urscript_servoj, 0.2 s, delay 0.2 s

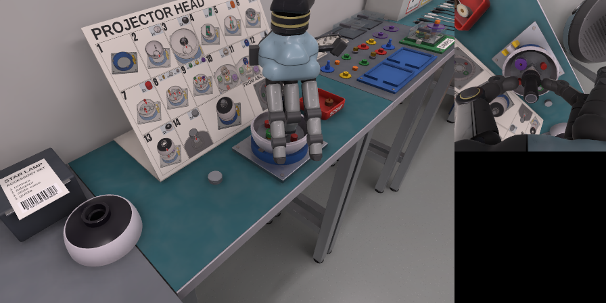R joints 87 65 73 110 -70 67 -118, 554 -381 81, 0 0 -100, -68 73 0, 41, tips 0 -33 157, 30 124 157, 0 31 160, -30 125 157. Torso joints 479. Camera 313 72 439, 49 -57 -66, -78 -62 -4
servoj([1.5110, 1.1267, 1.2818, 1.9139, -1.2231, 1.1768, -2.0573])
rq_move(187)
set_thumb([0.000, -0.033, 0.157])
set_index([0.030, 0.124, 0.157])
set_middle([0.000, 0.031, 0.160])
set_ring([-0.030, 0.125, 0.157])
set_torso([0.479])

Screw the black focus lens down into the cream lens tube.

servoj([1.5198, 1.1547, 1.3061, 1.9173, -1.2490, 1.2021, -2.3230])
rq_move(205)
set_thumb([0.000, -0.027, 0.158])
set_index([0.030, 0.125, 0.157])
set_middle([0.000, 0.026, 0.160])
set_ring([-0.030, 0.124, 0.157])
